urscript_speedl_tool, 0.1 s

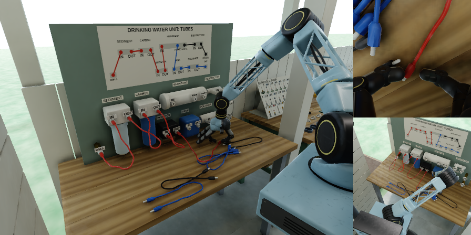R 241 622 1057, 2 99 12, -99 0 15, 26, tips 0 -25 158, 30 125 157, 0 24 160, -30 125 157. Base. Camera 636, -1 39 92, 100 3 0

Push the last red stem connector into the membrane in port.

speedl(in_tool([0.004, 0.002, 0.006, -0.01, -0.04, 0.00]), a=5)
rq_move(212)
set_thumb([0.000, 0.000, 0.000])
set_index([0.000, 0.000, 0.000])
set_middle([0.000, 0.000, 0.000])
set_ring([0.000, 0.000, 0.000])
set_base([0.000, 0.000, 0.00])
